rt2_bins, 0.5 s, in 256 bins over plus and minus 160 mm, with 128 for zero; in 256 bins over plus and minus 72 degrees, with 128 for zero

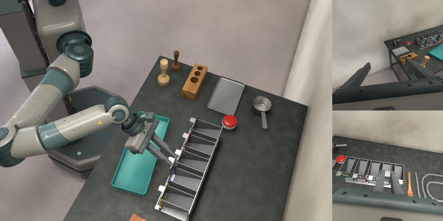R 280 -710 1033, 51 -47 -72, -67 -74 1, 19. L 599 53 1123, 43 -75 -50, -86 -51 3, 128. Camera 101 -1121 2051, 19 50 -85, 95 -32 3

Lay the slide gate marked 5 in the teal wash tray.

0 129 164 120 103 174 122 255 128 128 128 128 128 128 0
